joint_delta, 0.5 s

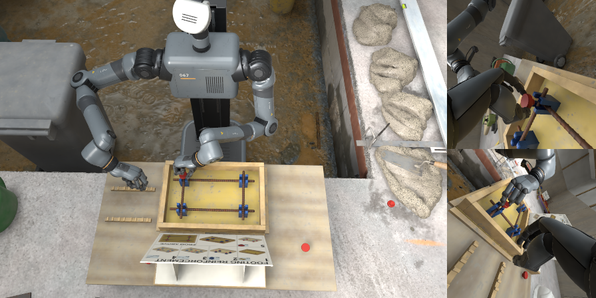R joints 1 72 0 124 102 -59 -65, 498 -257 337, 37 10 -92, 6 99 13, 25, tips 16 26 124, 25 67 124, 6 67 124, -13 40 67. L joints 17 14 -40 124 45 -81 -54, 426 -88 288, 36 -21 -91, 33 94 -9, 16, tips 16 -23 123, 25 -67 125, 6 -45 63, -14 -43 56. Torso joints 583. Base. Camera 966 120 1609, -45 -2 -89, -3 100 -1

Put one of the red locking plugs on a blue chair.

R500500500500500500500501t500499500i500500500r500500500 L489505491488495521486485t504480495i498520493m500500500r500500500 B500500500
